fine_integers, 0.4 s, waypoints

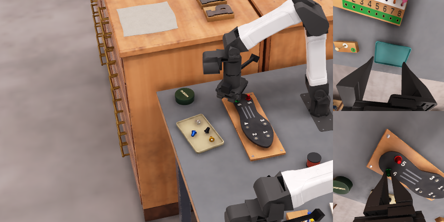R 326 -376 832, 0 -1 -100, -75 66 0, 11. L 396 295 889, 1 -4 -100, -4 100 -4, 75. Camera 725 1032 2048, -8 -75 -66, -99 16 -6
32625,-37564,83151,12906,-28572,111,1149,39633,29468,88871,-645,31355,-626,7500

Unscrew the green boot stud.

32754,-37602,83163,23606,-20640,157,149,39630,29449,88873,-622,31356,-627,7500
